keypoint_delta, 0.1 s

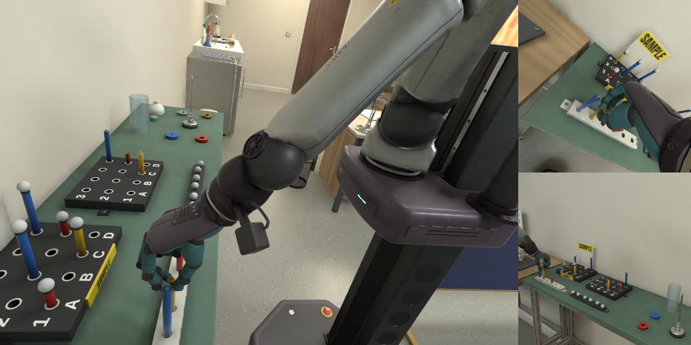R -72 351 282, 0 100 0, -99 0 -10, 2, tips 16 41 124, 22 56 122, 4 59 121, -10 40 66, -22 39 59. Base. Camera 1283, 7 47 88, 99 -15 0

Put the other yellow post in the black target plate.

R495477506496500500505500501t499514494i498494497m500494497r500500500l500500500 B500500500
